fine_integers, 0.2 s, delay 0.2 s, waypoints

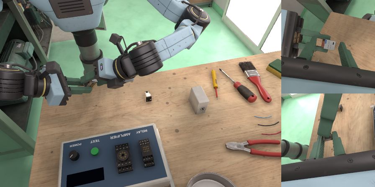R 407 14 1051, -32 74 -60, 95 28 -15, 20. L 404 40 1067, -35 -75 -55, -31 65 -69, 52. Camera 835 123 1487, -63 10 -77, 20 98 -4
40654,1441,105138,-14208,-17601,-5312,2019,40354,3984,106743,1878,-24112,11301,5190

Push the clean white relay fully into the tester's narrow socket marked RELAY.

40623,1448,105120,-14205,-17601,-5319,31,40367,4008,106771,1878,-24114,11299,1190
